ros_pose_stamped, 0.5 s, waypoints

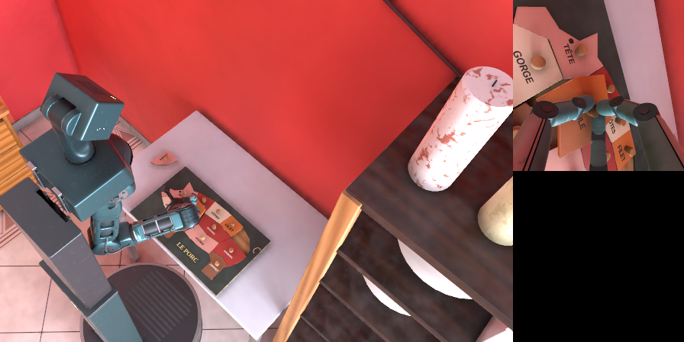R 344 3 73, 63 17 -76, 60 -73 33, 8, tips 0 -15 152, 6 3 148, -14 8 152. Base. Camera -202 -645 1736, 42 30 -86, 68 -73 8
pose: {position: {x: 0.3441, y: 0.0025, z: 0.0727}, orientation: {x: 0.864, y: 0.365, z: 0.344, w: 0.045}}
gripper: {position: 0.0082}
thumb: {thumb_x: 0.0000, thumb_y: -0.0151, thumb_z: 0.1523}
index: {index_x: 0.0056, index_y: 0.0032, index_z: 0.1477}
middle: {middle_x: -0.0136, middle_y: 0.0079, middle_z: 0.1520}
base: {forward: 0.0000, left: 0.0000, turn_left: 0.000}

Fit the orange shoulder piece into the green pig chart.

pose: {position: {x: 0.3360, y: 0.0017, z: 0.0552}, orientation: {x: 0.860, y: 0.381, z: 0.339, w: 0.038}}
gripper: {position: 0.0000}
thumb: {thumb_x: -0.0010, thumb_y: -0.0060, thumb_z: 0.1473}
index: {index_x: 0.0058, index_y: 0.0063, index_z: 0.1486}
middle: {middle_x: -0.0047, middle_y: -0.0011, middle_z: 0.1461}
base: {forward: -0.0002, left: 0.0000, turn_left: 0.000}
